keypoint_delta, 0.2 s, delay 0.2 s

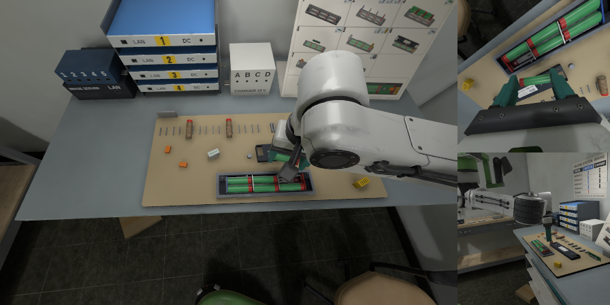R 145 389 162, 6 100 -2, -95 7 30, 64. Base. Head 18 65. Camera 472, 0 91 42, 100 0 0

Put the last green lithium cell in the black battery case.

R519517456503498532504500479 B500500500
